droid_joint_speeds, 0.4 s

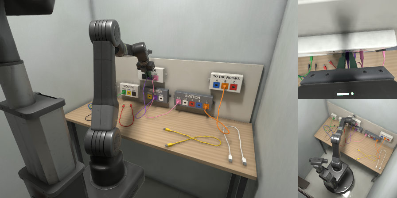R joints -19 26 74 -11 53 22, 658 101 242, 48 1 -88, 2 -100 0, 11. Torso joints 371. Base. Camera -346 -433 555, 81 43 -39, 46 -89 -2

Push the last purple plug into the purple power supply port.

[0.00, 0.00, 0.00, 0.00, -0.01, 0.00, 0.79, 0.000, -0.001, 0.000, 0.001]
